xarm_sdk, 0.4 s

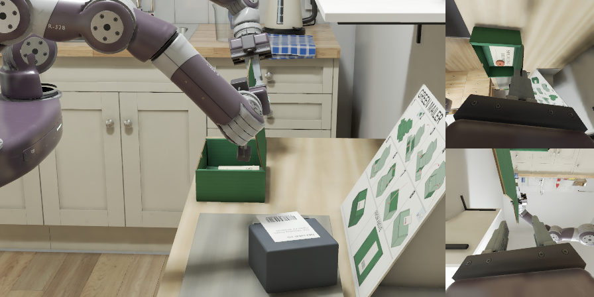R 536 71 1045, -1 100 1, -98 -1 -20, 50. L 553 352 993, 17 -55 -82, 98 0 20, 2. Base. Camera 592 -1374 1380, -7 95 -30, 100 7 -1
right.set_servo_cartesian([535.9, 71.0, 1044.9, -88.4, 78.2, 2.2])
right.set_gripper_position(455)
left.set_servo_cartesian([552.8, 351.8, 993.4, 166.0, 32.7, 82.6])
left.set_gripper_position(16)
base.move(0.0, 0.0, 0.0)

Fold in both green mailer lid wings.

right.set_servo_cartesian([538.5, 108.2, 1045.0, -88.5, 78.2, 2.1])
left.set_servo_cartesian([552.5, 352.5, 993.6, 165.8, 32.8, 82.3])
left.set_gripper_position(2)
